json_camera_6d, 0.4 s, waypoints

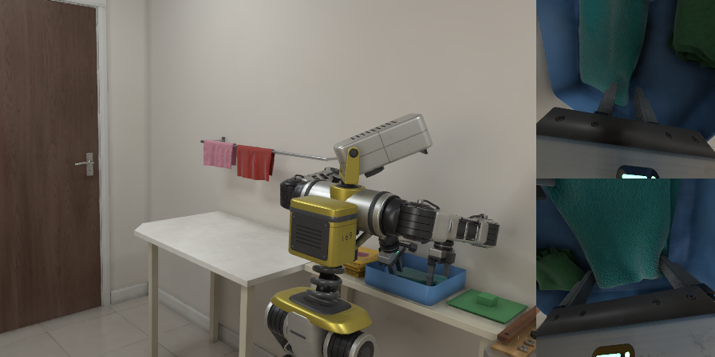R 612 372 1729, -14 99 6, 70 6 71, 110. L 477 348 1771, 31 82 47, -65 55 -52, 30. Base. Camera 649, 4 -99 -16
{"right": {"position": [0.612, 0.372, 1.729], "rotation": [-0.695, -0.141, 0.705, 0.705, 0.059, 0.707], "gripper": 0.110}, "left": {"position": [0.477, 0.348, 1.771], "rotation": [0.689, 0.144, -0.710, -0.653, 0.548, -0.523], "gripper": 0.030}, "base": [0.000, 0.000, 0.000]}

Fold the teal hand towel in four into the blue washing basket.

{"right": {"position": [0.612, 0.375, 1.729], "rotation": [-0.689, -0.139, 0.711, 0.710, 0.069, 0.701], "gripper": 0.110}, "left": {"position": [0.468, 0.336, 1.759], "rotation": [0.688, 0.145, -0.711, -0.673, 0.494, -0.551], "gripper": 0.030}, "base": [0.000, 0.000, 0.000]}
